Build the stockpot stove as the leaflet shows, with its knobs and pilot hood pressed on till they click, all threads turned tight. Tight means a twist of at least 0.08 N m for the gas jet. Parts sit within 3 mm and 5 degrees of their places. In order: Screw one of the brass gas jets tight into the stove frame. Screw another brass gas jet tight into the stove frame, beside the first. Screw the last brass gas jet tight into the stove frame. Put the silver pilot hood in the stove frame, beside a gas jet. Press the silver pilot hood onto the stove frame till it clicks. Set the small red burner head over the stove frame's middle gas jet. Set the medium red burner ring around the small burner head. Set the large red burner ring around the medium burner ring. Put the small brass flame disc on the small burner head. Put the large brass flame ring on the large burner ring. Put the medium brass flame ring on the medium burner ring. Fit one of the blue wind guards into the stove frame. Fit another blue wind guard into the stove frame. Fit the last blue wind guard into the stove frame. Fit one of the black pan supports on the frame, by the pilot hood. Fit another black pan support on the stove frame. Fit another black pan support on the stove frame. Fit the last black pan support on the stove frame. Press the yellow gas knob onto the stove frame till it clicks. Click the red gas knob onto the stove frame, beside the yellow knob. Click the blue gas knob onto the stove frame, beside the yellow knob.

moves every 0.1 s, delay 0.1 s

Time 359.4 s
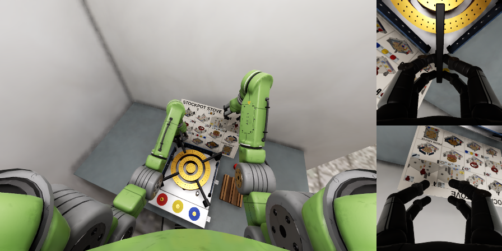C555 R557628356502596527400500507034t518475646i518525646m482525646r482475646e551608273 L485668344499600499409499459005t519511646i518490646m482490646r482511646e461627275 E500555

L500506498500501500500
L500513498499502500500
L500515498
L499511499
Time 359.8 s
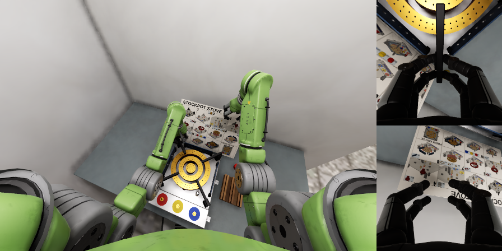C555 R557628356502596527400500507034t518475646i518525646m482525646r482475646e551608274 L486672344499600498408498460005t519511646i518490646m482490646r482511646e461628274 E500555

hold
L499502498
hold
hold
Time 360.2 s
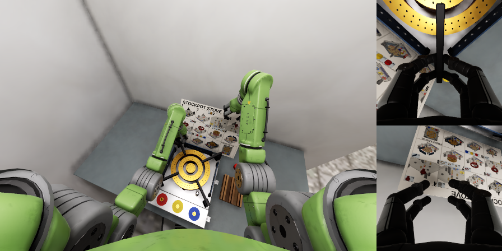C555 R557628356502596527400500507034t518475646i518525646m482525646r482475646e551608273 L486674344499600498408498460005t519511646i518490646m482490646r482511646e461629274 E500555

L499504499
L499509499
L499510499
L499507499
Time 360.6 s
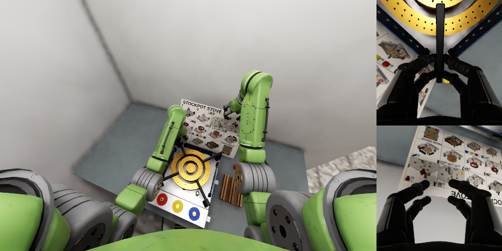C555 R557628356502596527400500507034t518475646i518525646m482525646r482475646e551608273 L486677344499600498408498460005t519511646i518490646m482490646r482511646e461630274 E500555

hold
hold
L499499498
hold
Lt500476487i500535478m500533478r500466480
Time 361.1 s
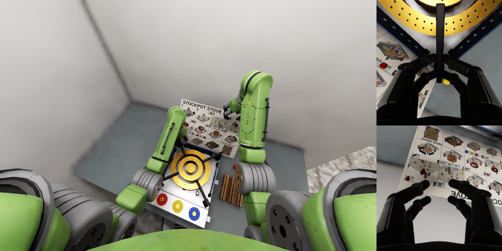C556 R557628356502596527400500507034t518475646i518525646m482525646r482475646e551608273 L486678344499600498408498460005t518511646i518490646m482490646r482511646e461631273 E500555

L499499499t500492497i500513495m500513495r500487495
Lt500501500i500500501m500500501r500500501
L499499499t500501500i500499500m500499500r500501500
Lt500501499i500499499m500499499r500501499
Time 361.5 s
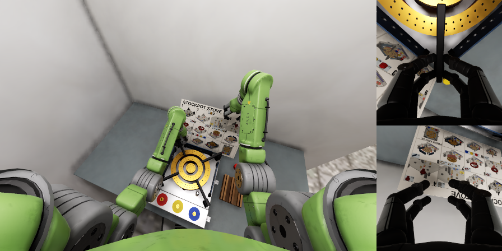C555 R557628356502596527400500507034t518475646i518525646m482525646r482475646e551608273 L486678344499600498408498460009t519513647i518488648m482488648r482513647e461631273 E500555

Lt500501499i500499499m500499499r500502499
Lt500505499i500494499m500494499r500505499
Lt500506500i500493499m500493499r500506500
Lt500504501m500495500r500504501
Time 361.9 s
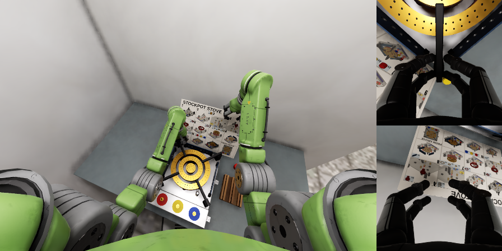C555 R557628356502596527400500507034t518475646i518525646m482525646r482475646e551608274 L486678344499600498408498460016t518516646i518484647m482485646r482516646e461631274 E500555

Li500498500
L499497499
L498487500500498500500
L496475504500493500500
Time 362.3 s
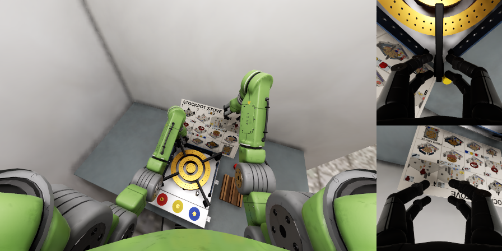C555 R557628356502596527400500507034t518475646i518525646m482525646r482475646e551608274 L485678344499600498408498460022t519519647i518481646m482481646r482519647e461631274 E500555

L486468515501477500500
L476468527501460500500
L469482535501450500500
L467501536501448500500
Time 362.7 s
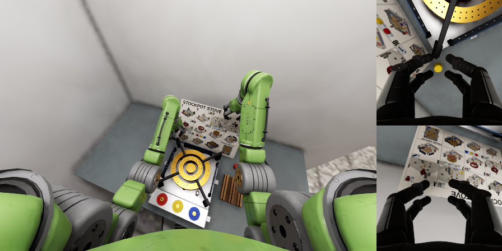C555 R557628356502596527400500507034t518475646i518525646m482525646r482475646e551608274 L479666352500600499431499428022t518519647i518481646m482481646r482519647e460624279 E500555

L470528532501452500500
L475548526501460501500
L483551517501472501500
L489540510502482500500
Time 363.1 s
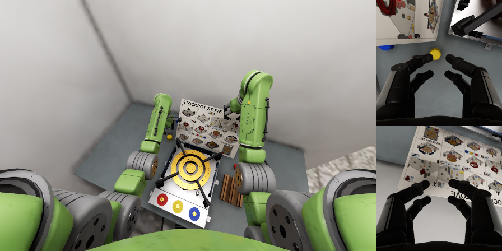C556 R557628356502596527400500507034t518475646i518525646m482525646r482475646e551608273 L468679364500600498487498401022t518519647i518481646m482481646r482519647e457621288 E500555

L495522504502491500500
hold
hold
L500500499
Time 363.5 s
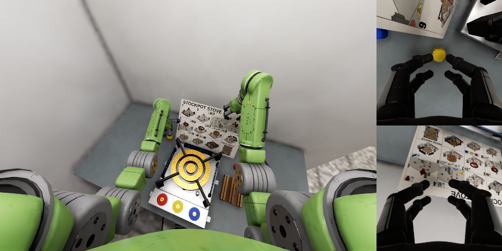C556 R557628356502596527400500507034t518475646i518525646m482525646r482475646e551608273 L466687367500600499499499400022t519519647i518481646m482481646r482519647e456623290 E500555

L500502499t500503500i500497500m500497500r500503500e500495501
L500511499t500509500i500492500m500492500r500508500
L501521499501501500500t500514500i500487500m500487500r500513500
L501529499i500489500m500489500
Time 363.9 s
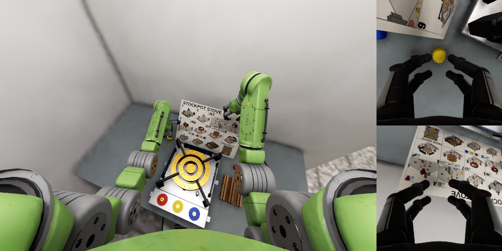C555 R557630356502596527400500508034t518475646i518525646m482525646r482475646e551609273 L466691367500600499499499400033t518525647i518476646m482476647r482524647e456624290 E500555

L501528500
L500524499
L500517498
L499508498
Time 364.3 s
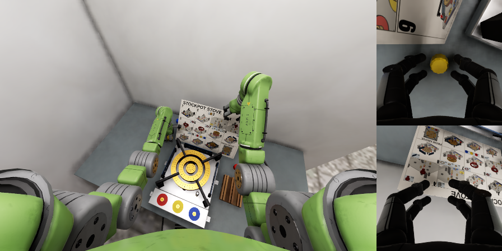C556 R557630356502596527400500507034t518475646i518525646m482525646r482475646e551609273 L466702367500600500498500400050t518533647i518467647m482467647r482532647e456625291 E500555

hold
hold
L500499499
hold
hold
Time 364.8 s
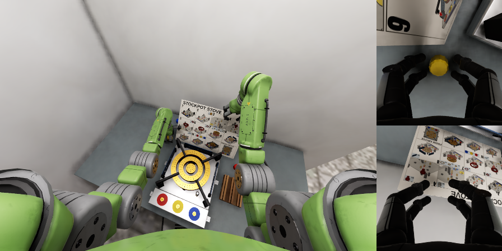C555 R557630356502596527400500507034t518475646i518525646m482525646r482475646e551609273 L466704367500600500498500400050t518533647i518467647m482467647r482532647e456626291 E500555

L500499500
hold
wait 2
Lt500494500i500505500m500506500r500494500
Lt500489500i500511500m500511500r500488500
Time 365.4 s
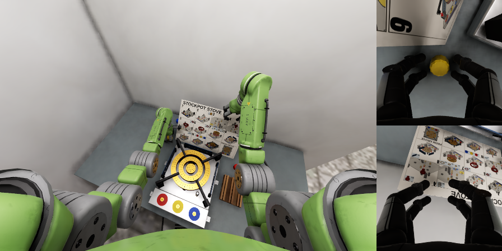C556 R557630356502596527400500507034t518475646i518525646m482525646r482475646e551609273 L466703367500600500498500400050t518533647i518467647m482467647r482532647e456626291 E500555

Lt500488500i500512500m500512500r500487500
Lt500488500i500512500m500512500r500487500
Lt500488500i500512500m500512500r500487500
Lt500495500i500511500m500510500r500494499
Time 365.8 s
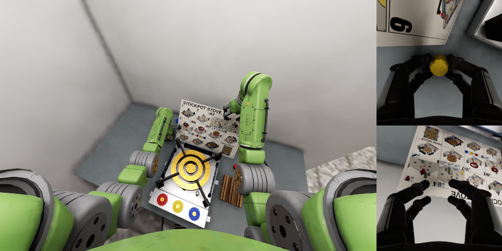C556 R557630356502596527400500507034t518475646i518525646m482525646r482475646e551609273 L466703367500600500498500400022t519518647i518480647m482481647r482518647e456626291 E500555

Li500501500m500502500
Lt500488494i500518491m500518491r500480490
Lt500475486i500533480m500533480r500463478
Lt500468480i500543470m500542470r500455468
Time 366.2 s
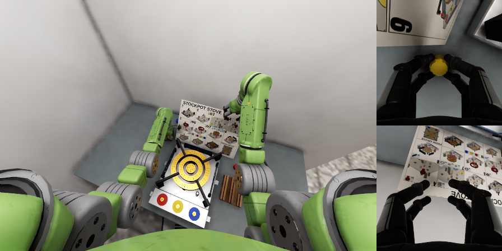C555 R557630356502596527400500507034t518475646i518525646m482525646r482475646e551609273 L466704367500600500498500400014t519515646i518485646m482486646r482514646e456626291 E500555

L501493499t499470482i500541472m500540472r500457470
L501481498t499472484m500540473r500458471
L504464494500504500500t498473484
L508449487500509500500
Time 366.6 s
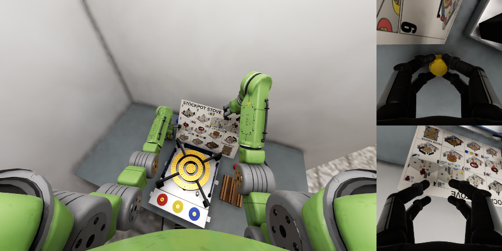C556 R557630356502596527400500507034t518475646i518525646m482525646r482475646e551609273 L466699366500600500498500400010t520512644i518486645m482487645r482513646e456626290 E500555

L511438482500513500500
L513432480500515500500
L517433475499519500500e506486489
L523439468499525501500
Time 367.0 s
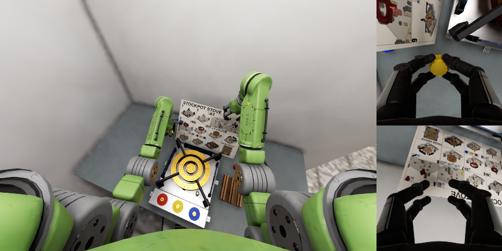C555 R557630356502596527400500507034t518475646i518525646m482525646r482475646e551609273 L471673360500600502479502402010t520512644i518486645m482487645r482513646e457623284 E500555

L530453458499534501500
L537471448499541500500
L540486441498545500500
L542495439498547500500
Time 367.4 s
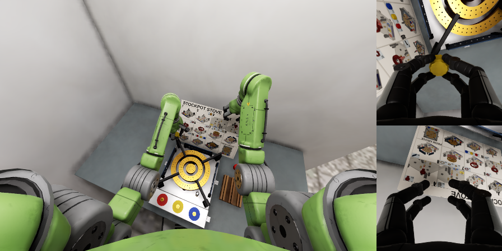C556 R557630356502596527400500507034t518475646i518525646m482525646r482475646e551609273 L484657342500600502435502424010t520512644i518486645m482486645r482513646e460620273 E500555

L538499445498543500500
L530500456499535500500
L519501472499523500500
L509501487
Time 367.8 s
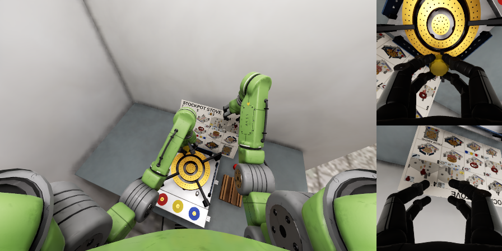C555 R557630357502596527400500507034t518475646i518525646m482525646r482475646e551609274 L497656324500600502406501466010t520512644i518486645m482486645r482513646e460621261 E500555

hold
hold
L499500498499500500500t498474485i501541472m501540472r501458471
hold
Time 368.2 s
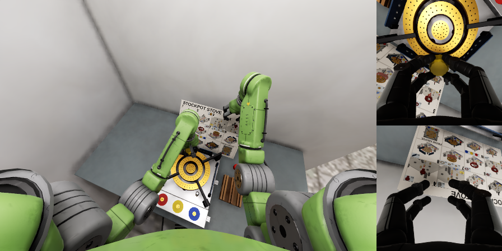C555 R557630356502596527400500507034t518475646i518525646m482525646r482475646e551609273 L500657320500600501403500474010t520512644i518486645m482486645r482513646e460621259 E500555

hold
L500499499 B497501500
B488503500
B475506500
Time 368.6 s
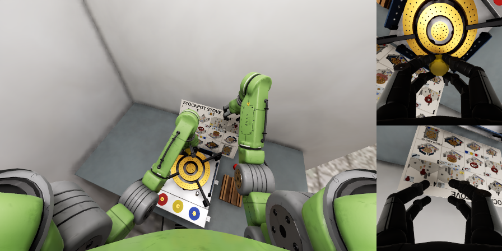C556 R557630356502596527400500507034t518475646i518525646m482525646r482475646e551609273 L500657320500600500403500474010t520512644i518486645m482487645r482513646e460620259 E500555

Li501541471m501540472r501458471 B462509499
Li501541471m501540472r501458471 B451512499
Li501541471m501540472r501458471 B442514499
Li501541471m501540472r501458471 B437516500
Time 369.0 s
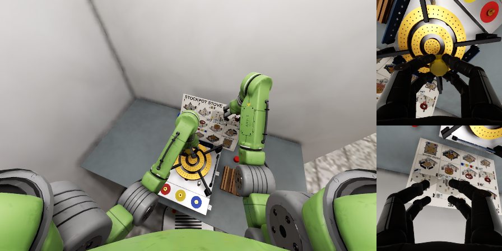C556 R557630355502596527400500507034t518475646i518525646m482525646r482475646e551609274 L499657318500600500403500474010t520512644i518486645m482487645r482513646e460620259 E500555

Li501541471m501541472r501458471 B435516499
Li501541471m501541472r501458471 B438516499
Li501541471m501541472r501458471 B443514499
R500501503500499500500 Li502541471m502541472r502458471 B450513500
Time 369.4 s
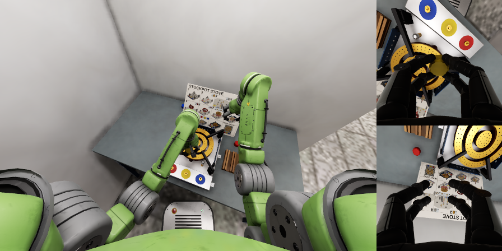C555 R557630357502596527400500507034t518475646i518525646m482525646r482475646e551609275 L500656321500600500403500474010t520512644i518486645m482487645r482513646e461621261 E500555

Li502541471m502541472r502458471 B459510500
Li502541471m502541472r502458471 B471507500
Li502541471m502541472r502458471 B485503499
Li502541471m502541472r502458471
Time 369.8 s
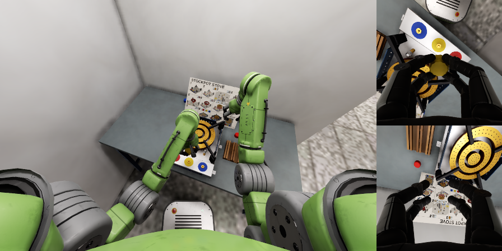C555 R557630357502596528400500507034t518475646i518525646m482525646r482475646e552610277 L500656321500600500403501474010t520512644i518486645m482487645r482513646e461621263 E500555

Li502541471m502541472r502458471
Li502541471m502541471r502458471
Li502541471m502541471r502458471
Li502541471m502541471r502458471
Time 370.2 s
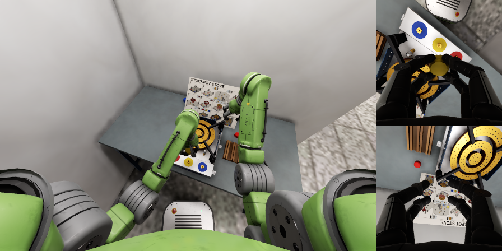C556 R557631356502596527400500507034t518475646i518525646m482525646r482475646e551609272 L499657320500600500403500474010t520512644i518486645m482487645r482513646e460620258 E500555

Lt497474485i502541471m502541471r502458471
Li502541471m502541471r502458471
R500499499 Li502542471m502541471r502458471
Li502542471m502541472r502459472
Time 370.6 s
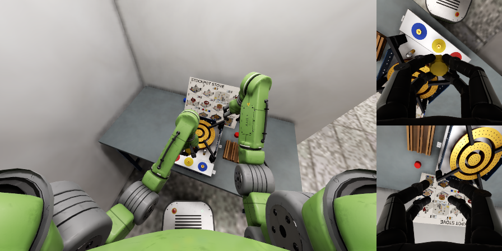C555 R557630357502596527400500507034t518475646i518525646m482525646r482475646e551610274 L500656320500600500403500474010t519512645i518486645m482486645r482513646e460621260 E500555

Li502542471m502541472r502459472
L500503500i502542471m502541472r502459472
L500513498i502542471m502541472r502459472
L500527496i502542471m502541472r502459472e497511495
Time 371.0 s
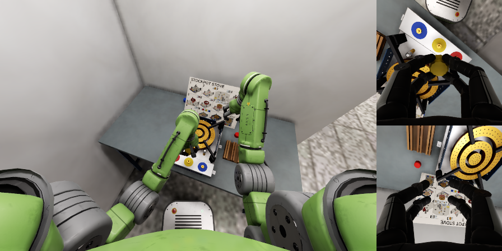C556 R557630356502596527400500507034t518475646i518525646m482525646r482475646e551609273 L500658320500600500403500474010t519512645i518486645m482486645r482513646e460621259 E500555

L499544497t498474486i502542471m502541472r502459472
L499553498i502542471m502541472r502459472
L500547500i502542471m502541472r502459472
L500534500i502541471m502541472r502458471
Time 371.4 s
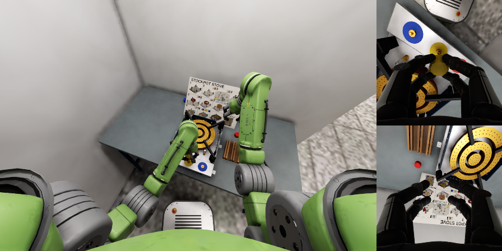C555 R557630357502596527400500507034t518475646i518525646m482525646r482475646e551610274 L500676320500600499403500474011t519512645i518486645m482487645r482513646e459628257 E500555

L500517499501500500500i502541471m502541472r502458471
L499505498i502541471m502541472r502458471
Li502541471m502541471r502459471
Li502541471m502541471r502459471
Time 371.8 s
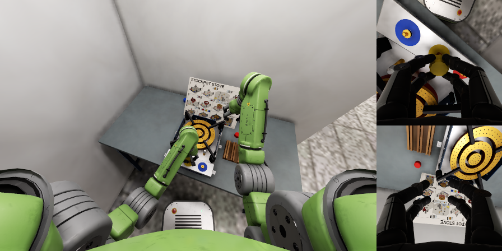C555 R557630356502596527400500507034t518475646i518525646m482525646r482475646e551609273 L500683320500600500403500474011t519512645i518486645m482487645r482513646e458632256 E500555

Li502541471m502541472r502458471
Li502541471m503541472r503458471
L500506500i503541470m503541471r503458471
L501516499i503541470m503541471r503459471
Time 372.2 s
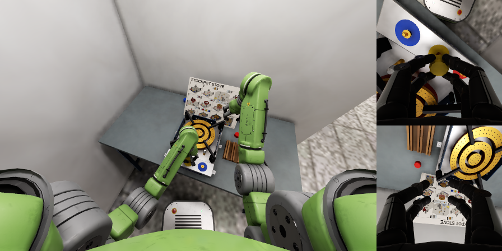C555 R557630357502596527400500507034t518475646i518525646m482525646r482475646e551609274 L500683320500600500403500474011t519512645i518486645m482487645r482513646e458632256 E500555

L501520499i503541471m503541472r503459472
L500517499i503541471m503540471r503459471
L499511499t497474485i503541471m503540471r503458471
Lt499472483i500540473m500540473
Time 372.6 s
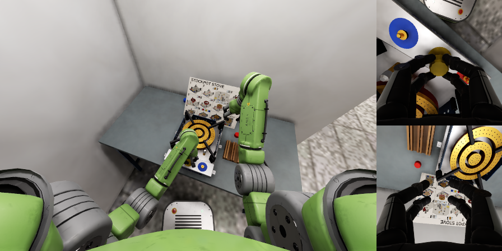C555 R557630357502596527400500507034t518475646i518525646m482525646r482475646e551610274 L500689320500600500403500474011t520512645i518486645m482487645r482513646e458634256 E500555

L500503500
hold
hold
L499503499t498462471i500552452m500551452r500447449
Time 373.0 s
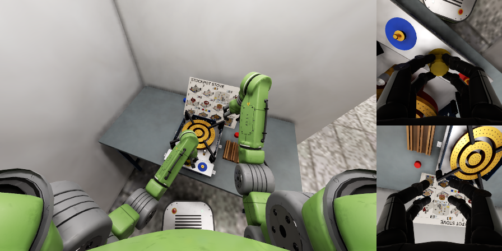C555 R557630356502596527400500507034t518475646i518525646m482525646r482475646e551609273 L500691320500600500403500474010t520512644i518486645m482487645r482513646e458634255 E500555

L499509499t498460468i500554447m500553447r500445444
L500513499i500555446m500553446r500445443
L499518499t497461469i500555445r500445442
L499520499i500555446m500553446r500445443
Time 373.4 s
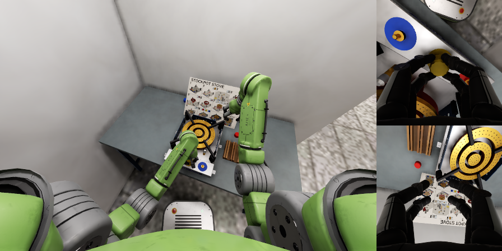C555 R557630357502596527400500507034t518475646i518525646m482525646r482475646e551610275 L501692321501600501403501475008t521510643i518486645m482488645r482513645e458635257 E500555

hold
hold
L499519499
L499514499
